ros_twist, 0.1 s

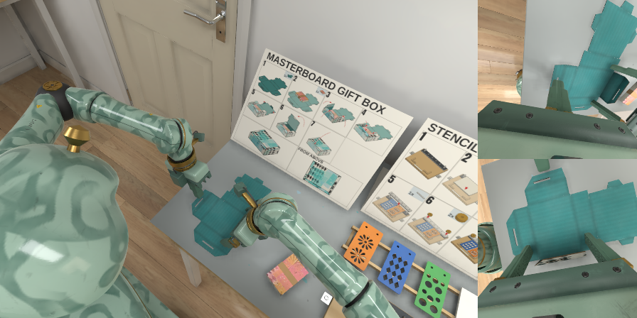R 440 -43 16, 0 42 -91, 100 0 0, 102. L 446 99 33, 0 -30 -95, 1 -95 30, 0. Base. Camera 176 -185 748, 49 30 -82, 59 -81 6

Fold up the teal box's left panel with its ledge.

right_twist: {linear: {x: 0.000, y: 0.000, z: 0.000}, angular: {x: 0.00, y: 0.00, z: 0.00}}
right_gripper: {position: 0.102}
left_twist: {linear: {x: 0.001, y: -0.002, z: -0.006}, angular: {x: 0.28, y: 0.03, z: 0.00}}
left_gripper: {position: 0.000}
cmd_vel: {linear: {x: 0.000, y: 0.000}, angular: {z: 0.00}}
